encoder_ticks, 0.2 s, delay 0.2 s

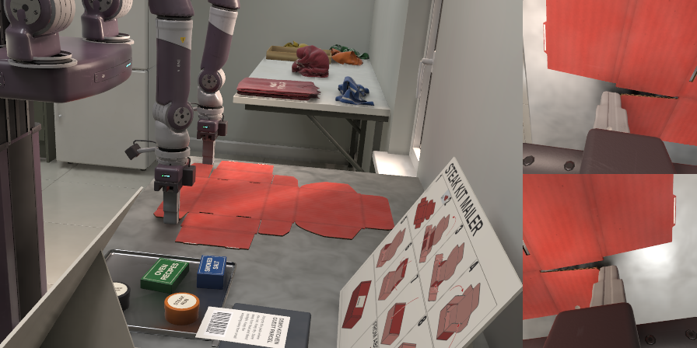R joints 4 30 66 84 -47 0 44, 331 -208 21, 0 -1 -100, -1 -100 1, 0. L joints 0 46 38 103 1 -8 -1, 334 189 21, 0 0 -100, 0 -100 0, 0. Torso joints 804. Base. Camera 611 -1359 526, -8 94 -32, 99 11 6
2091,2385,2802,3000,1510,2053,2547,0,2048,2575,2484,3226,2060,1956,2037,0,804,0,0,2048

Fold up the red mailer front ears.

2057,2362,2736,3090,1532,2050,2560,0,2014,2519,2481,3261,2048,1980,2082,0,804,0,0,2048
